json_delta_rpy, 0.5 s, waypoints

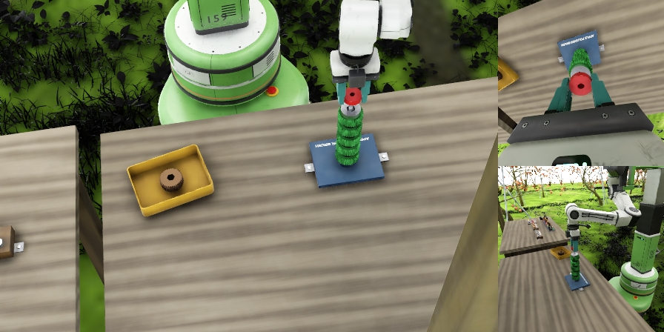R 783 203 258, 1 0 -100, 13 99 0, 38. Base. Camera 1765 -123 1522, -56 5 -83, 18 98 -6

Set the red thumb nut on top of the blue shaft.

{"arm": {"position": {"x": 0.8, "y": 0.1, "z": -5.3}, "rotation": {"roll": -0.1, "pitch": 0.0, "yaw": 4.4}, "grip": 0.34}, "base": {"forward": 0.0, "left": 0.1, "turn_left": 0.0}}
